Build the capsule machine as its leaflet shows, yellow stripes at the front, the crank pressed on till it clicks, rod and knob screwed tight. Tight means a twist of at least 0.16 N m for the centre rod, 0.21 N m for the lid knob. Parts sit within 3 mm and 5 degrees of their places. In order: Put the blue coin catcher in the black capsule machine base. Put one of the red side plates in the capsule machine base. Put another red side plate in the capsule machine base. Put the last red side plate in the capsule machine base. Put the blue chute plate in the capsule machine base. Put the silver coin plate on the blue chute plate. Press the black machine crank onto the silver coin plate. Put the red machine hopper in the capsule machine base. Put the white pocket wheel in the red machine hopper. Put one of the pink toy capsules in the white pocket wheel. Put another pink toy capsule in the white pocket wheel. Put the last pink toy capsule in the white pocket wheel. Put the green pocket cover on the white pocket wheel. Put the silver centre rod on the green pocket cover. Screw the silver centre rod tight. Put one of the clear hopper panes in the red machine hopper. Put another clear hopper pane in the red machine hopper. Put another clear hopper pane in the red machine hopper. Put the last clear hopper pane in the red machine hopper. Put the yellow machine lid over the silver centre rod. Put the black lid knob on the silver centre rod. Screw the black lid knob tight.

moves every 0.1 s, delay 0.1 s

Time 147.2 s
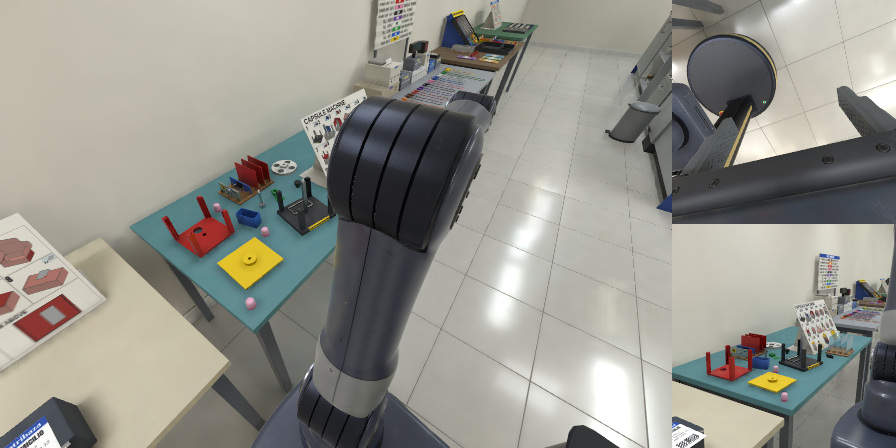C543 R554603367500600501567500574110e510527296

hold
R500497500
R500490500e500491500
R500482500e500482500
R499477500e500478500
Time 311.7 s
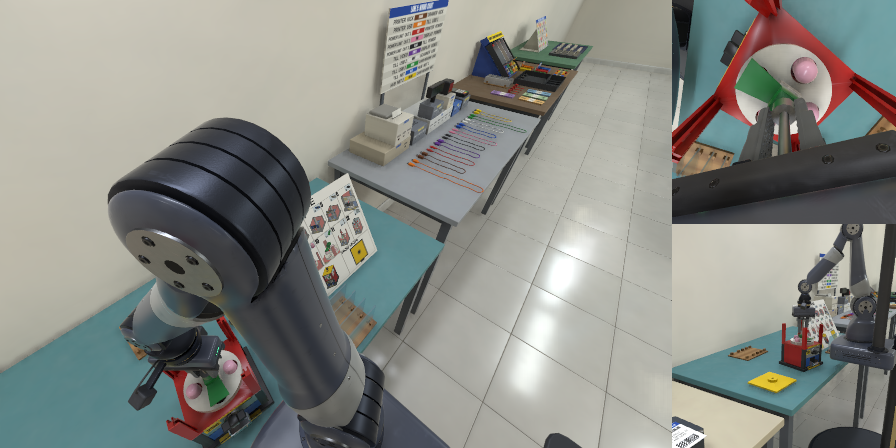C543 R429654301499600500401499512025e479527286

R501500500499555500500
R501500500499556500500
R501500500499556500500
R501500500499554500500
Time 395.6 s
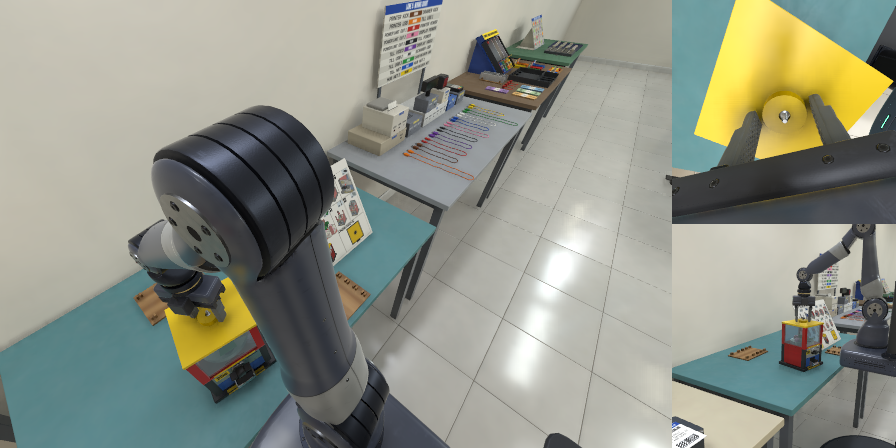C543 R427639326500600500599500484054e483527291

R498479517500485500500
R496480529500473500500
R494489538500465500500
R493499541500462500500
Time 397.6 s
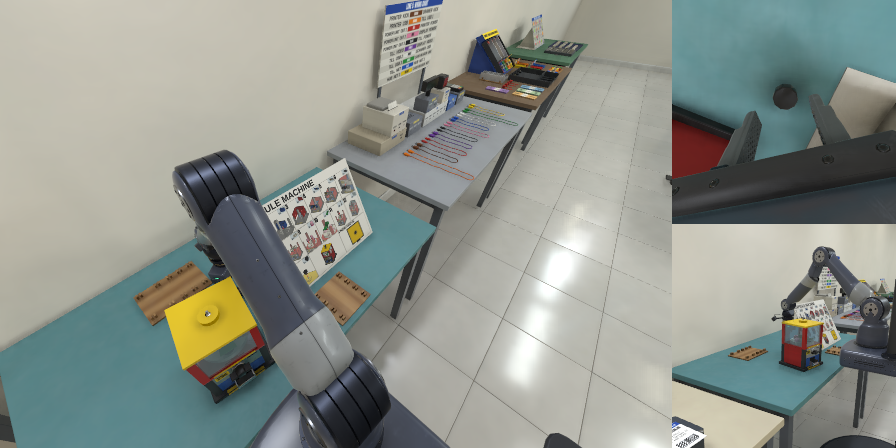C543 R419683374500600500516500599054e454559333

hold
R500499500
R500502500500502500500
R501510500500507500500
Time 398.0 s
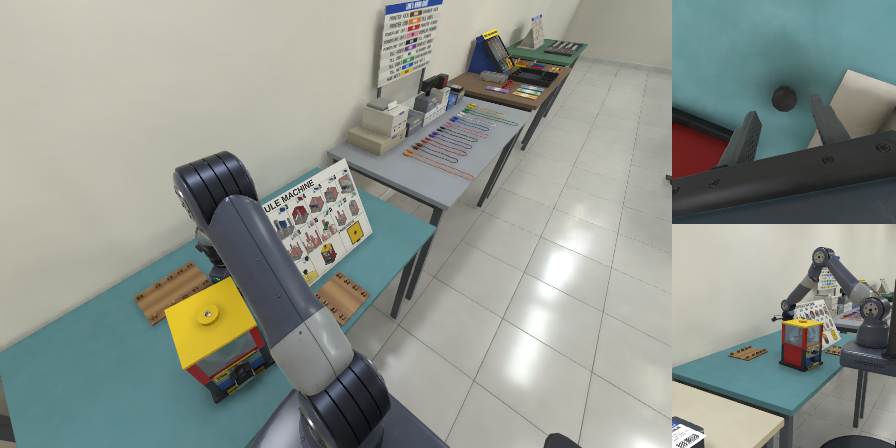C543 R419684375500600500516500599054e454559334

R501517500500511500500
R501520499500508500500
R501518499500503500500
R501513500
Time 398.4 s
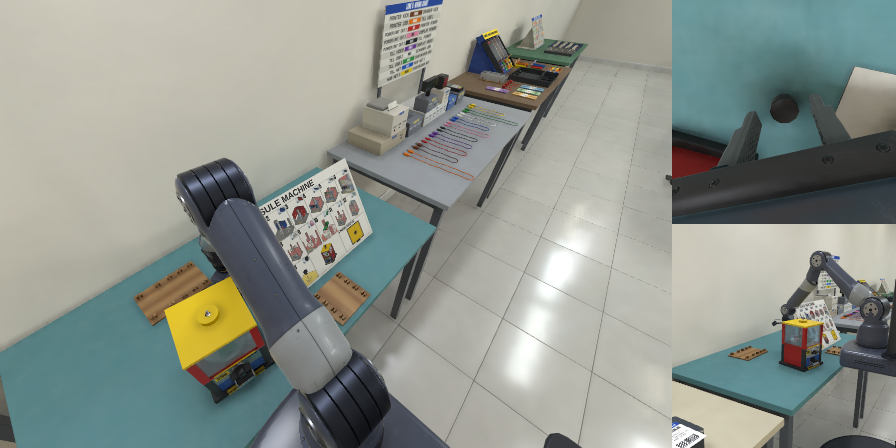C543 R419690375500600500527500596054e452563336

R501508500
R501503500
hold
hold
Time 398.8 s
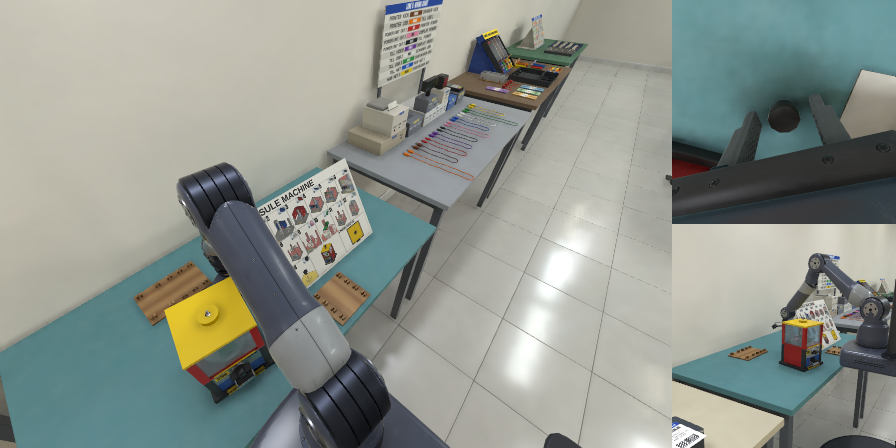C543 R419695375500600500528500596054e450566338

R500499499500500500468
hold
hold
R501500500
hold
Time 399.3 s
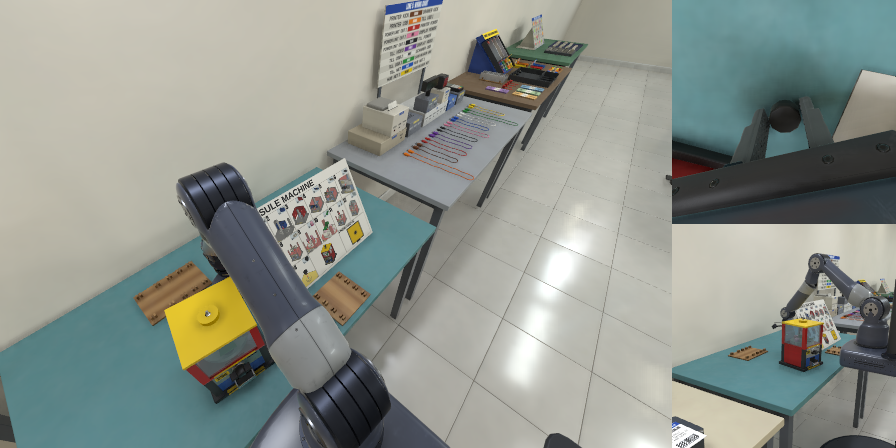C543 R419695374500600500528500596036e450566338

hold
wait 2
R501491500500500500490
R501482500
R501475499500499500500
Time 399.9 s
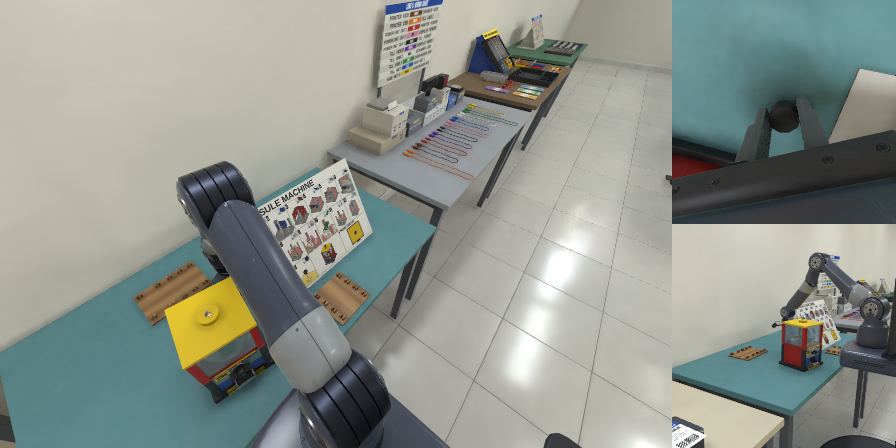C543 R419692375500600500528500596030e451565337

R501470497500497500500
R501461496500495500500
R502453496500494500500
R502449496500494500500
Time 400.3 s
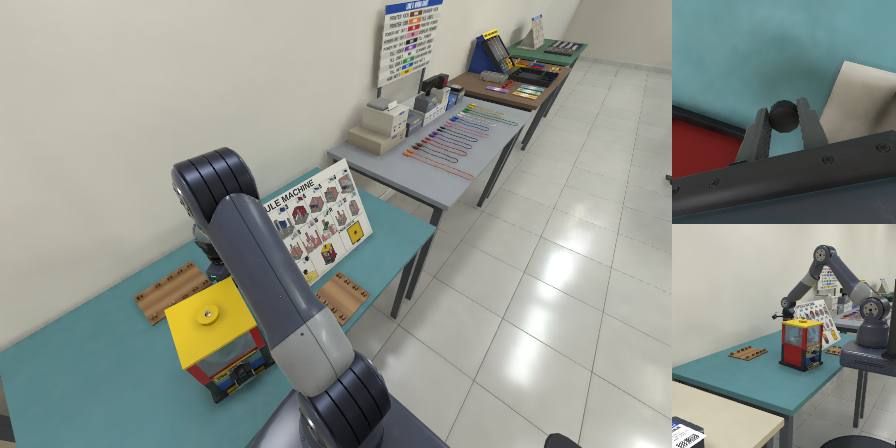C543 R419677374500600500523500597030e455557332

R502448495500494500500
R502448495499493499500
R502448494499491499500
R503452489500484500500
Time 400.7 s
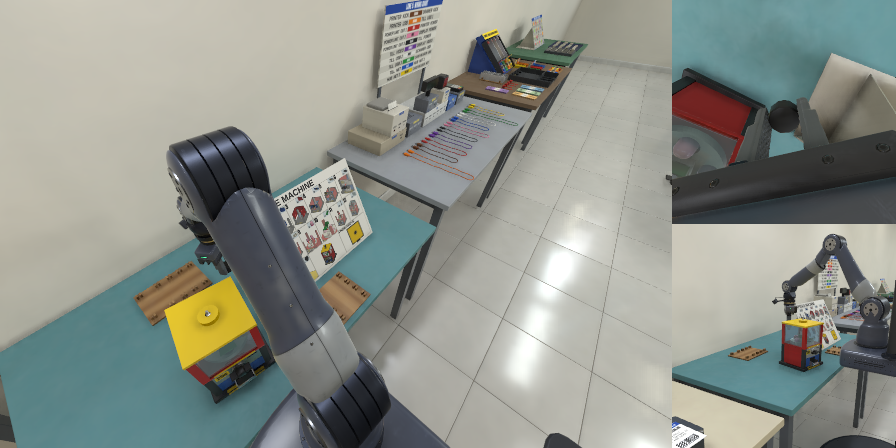C543 R419654372500600500512500599030e463545322

R504457483500474500500
R505463476500463500500
R506469470499455500500
R506474468499452500500
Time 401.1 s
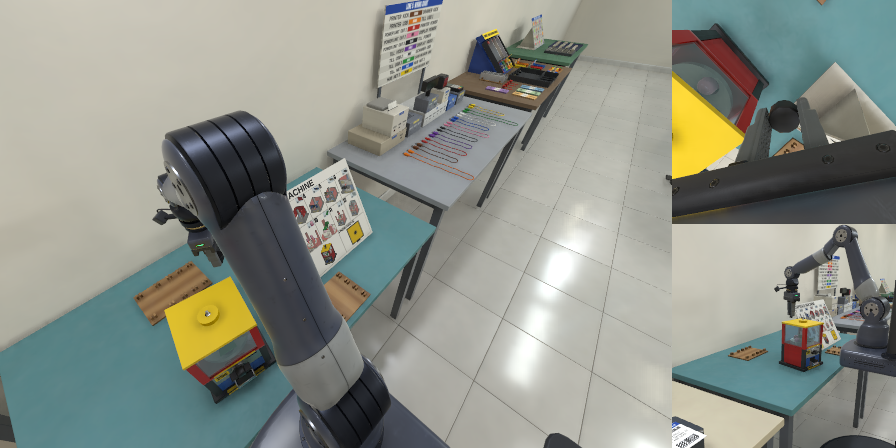C543 R421636363500600501466499594030e471536311

R506478469499452500500
R507483469500452500500
R507489469500452500500
R506492469499451500500
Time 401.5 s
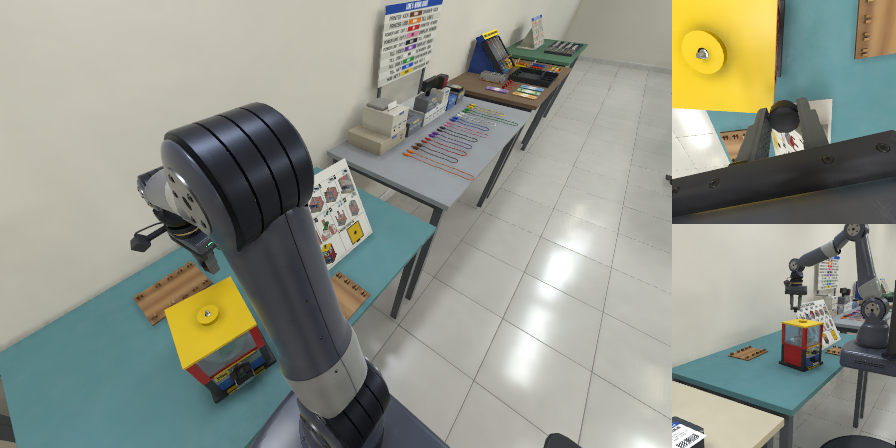C543 R423628349500600501412499547030e478530300

R506493469499452500500
R506494469500451500500
R507496470500452500500
R506500473499458500500
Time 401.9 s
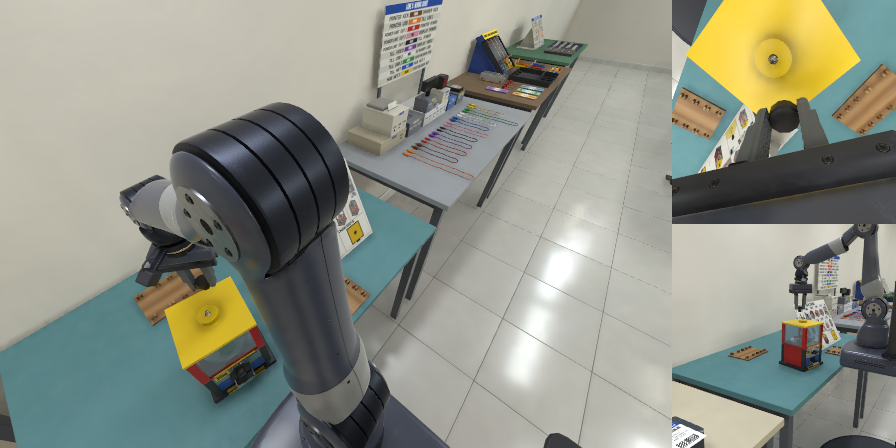C543 R425625335500600501403500475030e485527291

R505504477499464500500
R503505484499474500500
R502504490500483500500
R502503495500492500500
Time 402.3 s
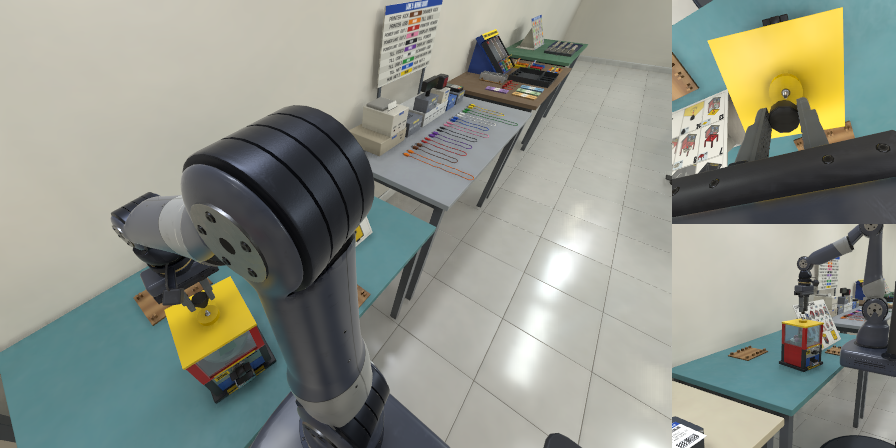C543 R427627326500600500426500433030e489526287

hold
hold
hold
R500501500500501500500
R500503500500502500500
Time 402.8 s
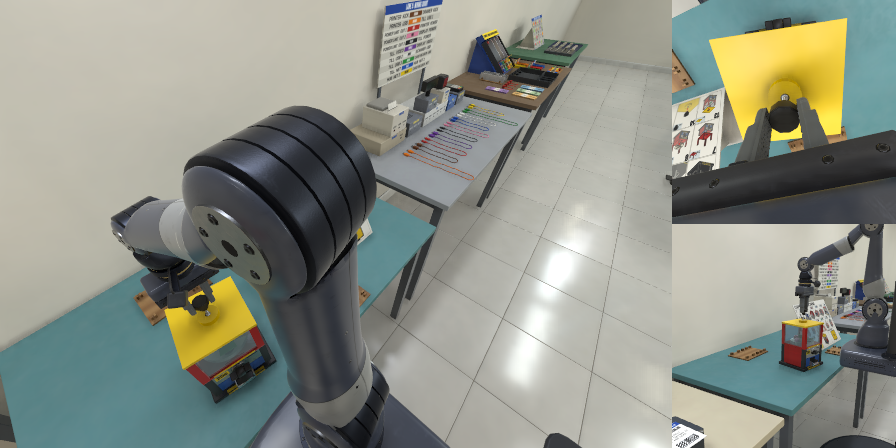C543 R427627325500600500429500430030e489525287

R500505500500502500500
R500505500500503501500
R500505500
R501505500
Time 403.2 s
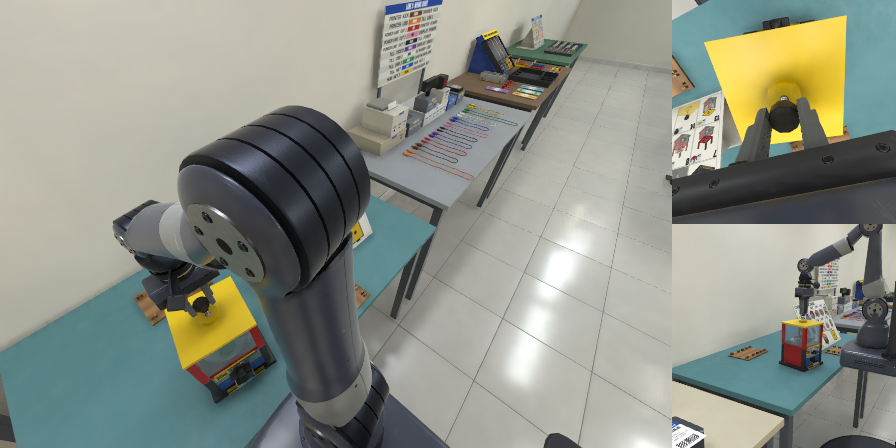C543 R427629325499600500427499432030e489526287

R501505500
R501505501500501500500
R500506501
R500506500
